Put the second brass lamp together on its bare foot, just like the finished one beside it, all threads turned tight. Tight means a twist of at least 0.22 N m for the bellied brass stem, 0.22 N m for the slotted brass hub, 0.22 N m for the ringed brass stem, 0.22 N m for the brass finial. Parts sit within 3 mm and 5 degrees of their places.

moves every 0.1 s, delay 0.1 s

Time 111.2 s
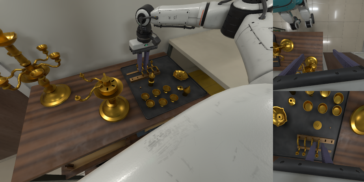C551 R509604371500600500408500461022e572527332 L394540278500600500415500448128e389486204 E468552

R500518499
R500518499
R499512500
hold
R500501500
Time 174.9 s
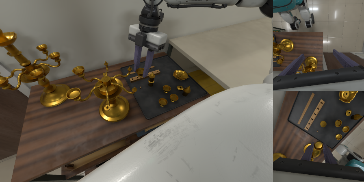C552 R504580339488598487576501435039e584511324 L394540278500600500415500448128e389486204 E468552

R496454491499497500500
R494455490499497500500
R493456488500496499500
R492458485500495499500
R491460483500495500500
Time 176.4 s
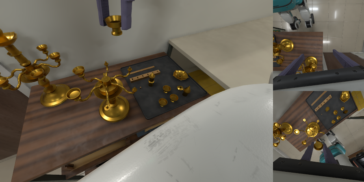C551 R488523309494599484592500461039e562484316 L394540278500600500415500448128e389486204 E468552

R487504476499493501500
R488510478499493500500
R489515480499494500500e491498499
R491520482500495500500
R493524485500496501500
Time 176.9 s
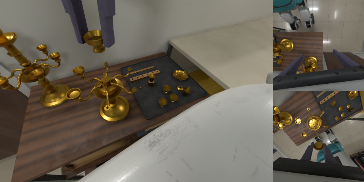C552 R481526296496598483597500474039e555482315 L394540278500600500415500448128e389486204 E468552

R494528488500496501500
R495532492499497500500
R496535495
R498534496500499500500
R500529498
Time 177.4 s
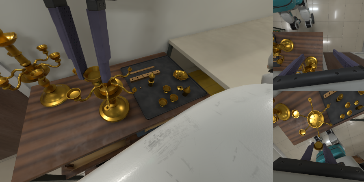C551 R478543290497598483598500480039e553486318 L394540278500600500415500448128e389486204 E468552

R500519500
R500508500
hold
hold
hold
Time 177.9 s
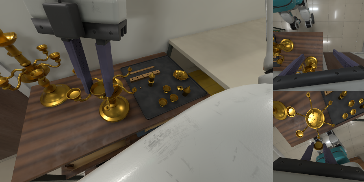C551 R477551290496598483598500481039e553488320 L394540278500600500415500448128e389486204 E468552

R500514501
R500527501
R500525500
R500517500
R500513500
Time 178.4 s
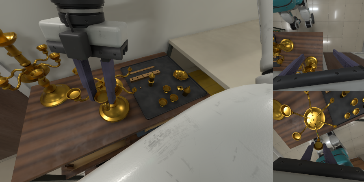C552 R477560290496598483598500481039e552491322 L394540278500600500415500448128e389486204 E468552

R500512500
R500510500e501501501
R500507500e501500500
R500503500e501500500
R500501500e501500500
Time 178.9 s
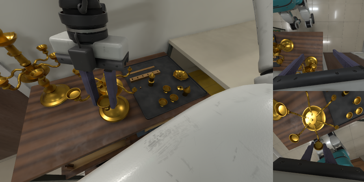C551 R477566290496598483598500481039e552492323 L394540278500600500415500448128e389486204 E468552

Re501499500
hold
hold
R500504500
R500507500500500500514
R500505500
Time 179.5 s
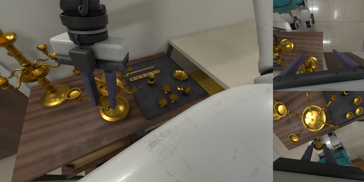C551 R477567290496598483598500481039e551493323 L394540278500600500415500448128e389486204 E468552

hold
hold
hold
hold
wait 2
R500486500
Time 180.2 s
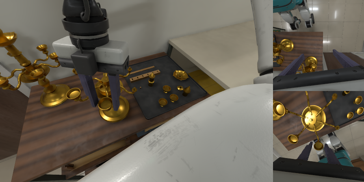C551 R477568290496598483598500481053e551493323 L394540278500600500415500448128e389486204 E468552

R501472500
R503468501
R506472503
R512477507501501500500
R518483510
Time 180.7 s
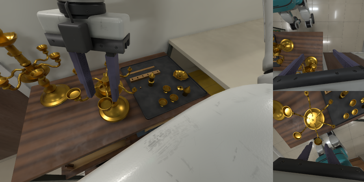C551 R479555291496598483598501481053e554490321 L394540278500600500415500448128e389486204 E468552

R523489513502501499500
R526494515503501499500
R529500517503501499500
R532505519503501498500
R534511520503501498500
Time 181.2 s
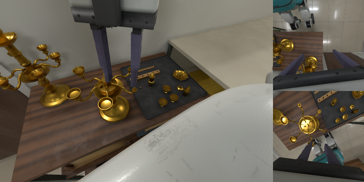C551 R492550298496599487598501478053e568491320 L394540278500600500415500448128e389486204 E468552

R534515520503502499500e534515497
R534519520503502499500e534517496
R533523519503501499500
R532527518503501499500
R530529518503501499500
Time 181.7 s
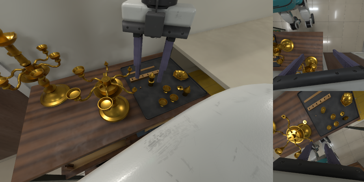C551 R510559308497600493597501476053e586501319 L394540278500600500415500448128e389486204 E468552

R527531516503501498500
R524534514503501498500
R521536512502501499500
R519537511502501500500
R515537509502501500500
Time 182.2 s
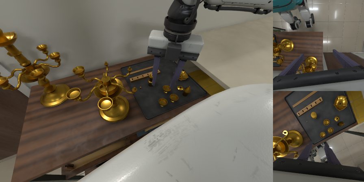C551 R525577317499600497597500474053e600516316 L394540278500600500415500448128e389486204 E468552

R512538507e510514494
R509539506501500499500
R507539504
R505536502501501500500
R502530501
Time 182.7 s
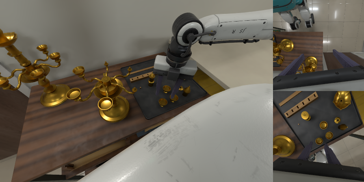C551 R531599320500600499596500473053e606525313 L394540278500600500415500448128e389486204 E468552

R500517500
R500505500
hold
hold
hold
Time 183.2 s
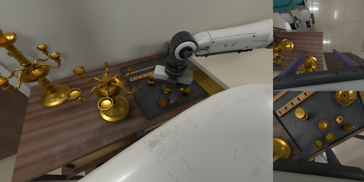C551 R532607320499600500596501472053e606527313 L394540278500600500415500448128e389486204 E468552

R500508500
R500516499
R500516499
R500511500
R501506500
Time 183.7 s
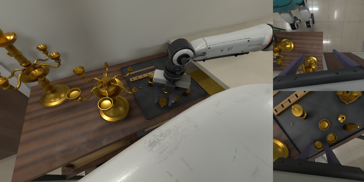C552 R532612320499600499596501472053e605528314 L394540278500600500415500448128e389486204 E468552

R500502500
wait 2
R500500500500500500460
R500500500500500500460
R500500500500500500460
R500500500500500500460
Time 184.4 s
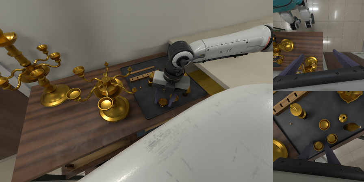C551 R532614320499600500596501472047e605528314 L394540278500600500415500448128e389486204 E468552

R500500500500500500490
R500500500500500500490
R500497500500500500490
R500483500
R498468501500499500500
R496460501
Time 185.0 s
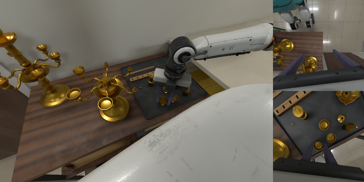C552 R532611320499600500596501472040e605528314 L394540278500600500415500448128e389486204 E468552

R494459502500498499500
R491460504500498499500
R487460505500497500500
R483460505500496500500
R481462506500496500500
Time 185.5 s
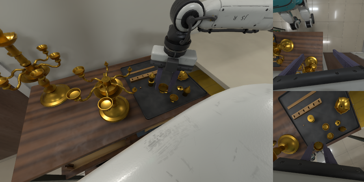C551 R526586322499600500597501477040e603522315 L394540278500600500415500448128e389486204 E468552

R478463508499495500500
R475464509499494500500
R471466510500493500500e471475509
R468467511501493500500e468473507
R465467512501492500500
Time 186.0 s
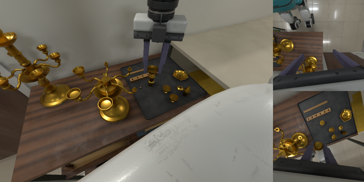C552 R513566327500600499599500488040e589509321 L394540278500600500415500448128e389486204 E468552

R463469513500491501500
R460472514500491501500
R458474515501490501500
R457477515501490500500
R456481515500490500500
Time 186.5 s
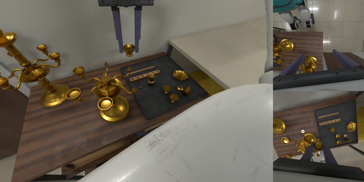C552 R494551334500600499600500504040e567499325 L394540278500600500415500448128e389486204 E468552

R458487515501490501500
R462493514501491501500
R468499512501493501500
R475506509501494501500
R485514506
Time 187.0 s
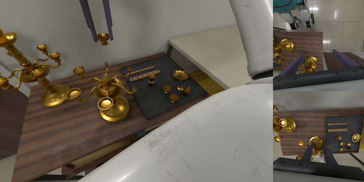C551 R471546342500600499598500522040e543496325 L394540278500600500415500448128e389486204 E468552

R494518503
R499512501500499500500
hold
R500500500500500500500
hold
R500502500
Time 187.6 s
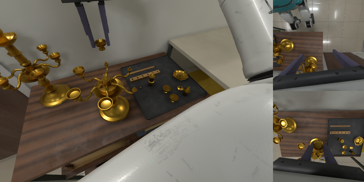C551 R468551343500600499597500525040e539499325 L394540278500600500415500448128e389486204 E468552

R500514500
R500525500
R501525501
R501518501
R500513500e503502501
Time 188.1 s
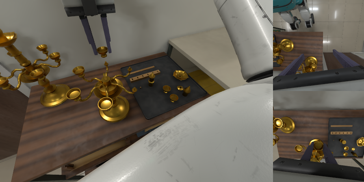C552 R468559343500600499597500525040e541503327 L394540278500600500415500448128e389486204 E468552

R500512499
R500509499
R500507500
R500504500
hold
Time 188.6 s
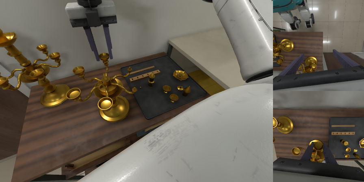C551 R468565343500600499597500525040e542504328 L394540278500600500415500448128e389486204 E468552

hold
hold
R500503500
R500507500500500500513
hold
hold
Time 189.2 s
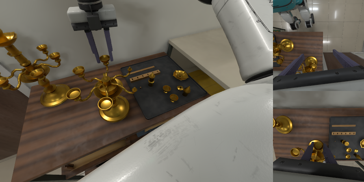C551 R468568343500600499597500525040e542505328 L394540278500600500415500448128e389486204 E468552

hold
hold
hold
hold
hold
R500487500
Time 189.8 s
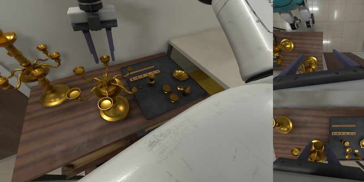C551 R468568343500600499597500525053e542505329 L394540278500600500415500448128e389486204 E468552

R501474500
R507475500
R516485500
R529492500
R540496499
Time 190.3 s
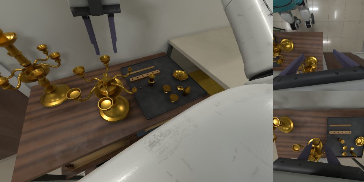C551 R473558343500600499597500525053e545502327 L394540278500600500415500448128e389486204 E468552

R549500499
R552505500
R552510500
R551513499
R549516499e546514491
